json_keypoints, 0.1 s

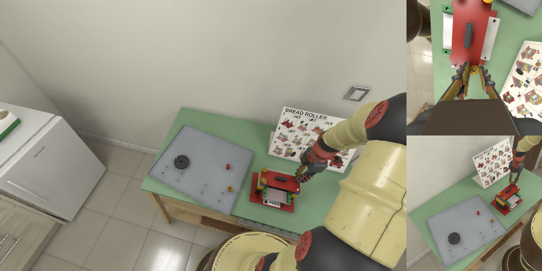R 409 -288 173, 0 -1 -100, 99 -11 0, 25. Base. Camera 51 184 974, 62 -4 -79, -6 -100 0
{"arm": {"points": [408.8, -287.8, 293.3, 386.8, -285.8, 173.2, 431.3, -291.0, 173.4]}, "base": [0.0, 0.0, 0.000]}

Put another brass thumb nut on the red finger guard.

{"arm": {"points": [407.6, -287.9, 290.7, 399.8, -282.7, 170.6, 417.1, -294.8, 170.8]}}
